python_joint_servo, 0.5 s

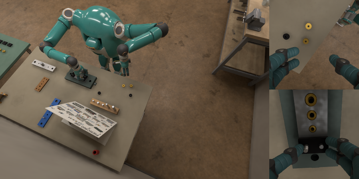R joints 88 31 -64 100 82 -98 -94, 409 3 926, -1 -1 -100, -100 1 1, 37, tips 0 -26 145, 12 28 146, -12 28 146. L joints 68 116 -41 131 -63 88 -110, 292 367 1070, 0 0 -100, -87 -50 0, 52, tips 0 35 146, 12 -34 146, -12 -34 147. Torso joints 469. Base. Camera 778 660 1983, -36 -17 -92, -37 93 -2
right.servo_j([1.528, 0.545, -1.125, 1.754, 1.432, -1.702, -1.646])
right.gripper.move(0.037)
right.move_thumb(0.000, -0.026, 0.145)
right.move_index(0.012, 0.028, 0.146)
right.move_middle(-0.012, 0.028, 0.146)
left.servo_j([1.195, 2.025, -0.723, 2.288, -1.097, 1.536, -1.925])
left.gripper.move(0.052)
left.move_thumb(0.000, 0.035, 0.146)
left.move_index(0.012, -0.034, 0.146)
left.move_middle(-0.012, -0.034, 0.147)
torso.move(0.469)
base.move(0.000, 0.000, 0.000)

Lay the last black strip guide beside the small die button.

right.servo_j([1.523, 0.544, -1.129, 1.751, 1.426, -1.698, -1.650])
right.move_thumb(0.000, -0.031, 0.145)
right.move_index(0.012, 0.031, 0.146)
right.move_middle(-0.012, 0.031, 0.146)
